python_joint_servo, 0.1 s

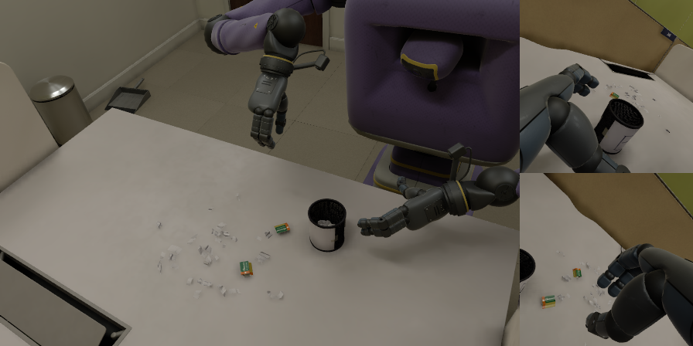R joints 69 54 -52 132 46 -95 63, 495 -231 964, 7 0 -100, 100 -1 7, 33, tips 17 16 105, 26 64 107, 7 64 107. L joints 61 39 -80 108 29 -16 105, 490 -8 862, -15 -90 -41, -99 17 0, 83, tips 17 31 90, 26 -113 92, 7 -113 92. Torso joints 269. Camera 1026 121 1470, -58 -44 -69, -51 85 -12
right.servo_j([1.212, 0.935, -0.911, 2.299, 0.804, -1.653, 1.100])
right.gripper.move(0.033)
right.move_thumb(0.017, 0.016, 0.105)
right.move_index(0.026, 0.064, 0.107)
right.move_middle(0.007, 0.064, 0.107)
left.servo_j([1.060, 0.681, -1.397, 1.889, 0.502, -0.278, 1.834])
left.gripper.move(0.083)
left.move_thumb(0.017, 0.031, 0.090)
left.move_index(0.026, -0.113, 0.092)
left.move_middle(0.007, -0.113, 0.092)
torso.move(0.269)

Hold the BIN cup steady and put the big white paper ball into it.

finish()
